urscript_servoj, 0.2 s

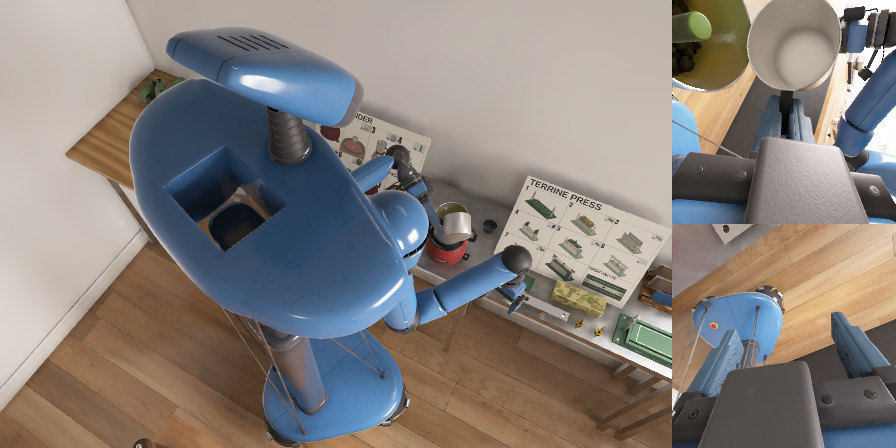R joints 23 1 113 0 -115 -23, 400 -353 173, 0 0 -100, 0 -100 0, 94. L joints -15 6 99 62 -92 -3, 422 -82 246, -15 -88 -46, -39 -37 84, 11. Torso joints 800. Base. Camera -289 -542 1549, 32 43 -85, 74 -67 -6
servoj([0.4038, 0.0193, 1.9801, -0.0007, -1.9996, -0.4049]) # right
rq_move(0) # right
servoj([-0.2658, 0.1005, 1.7308, 1.0875, -1.6096, -0.0476]) # left
rq_move(224) # left
set_torso([0.800])
set_base([0.000, 0.000, 0.0000])

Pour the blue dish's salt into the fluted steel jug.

servoj([0.4042, 0.0184, 1.9817, -0.0004, -1.9996, -0.4052]) # right
servoj([-0.3711, 0.0751, 1.9053, 0.8114, -1.6191, -0.0104]) # left
rq_move(254) # left
set_base([0.000, 0.000, 0.0001])
